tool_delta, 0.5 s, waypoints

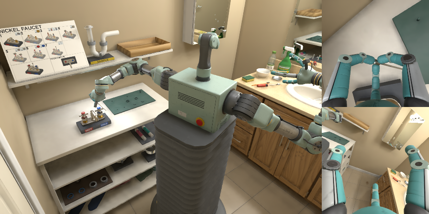R 628 439 1035, -52 9 85, 85 4 52, 142, tips 0 -82 147, 71 41 147, -71 41 147. L -472 777 1300, -42 79 44, 80 9 60, 9, tips 0 14 131, 9 -5 131, -12 -6 132. Base. Camera 861, -1 54 84, 100 1 0

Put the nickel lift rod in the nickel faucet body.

R500500500500500500500 L519470421555477470491t500491494i495504497m511509490 B500500500
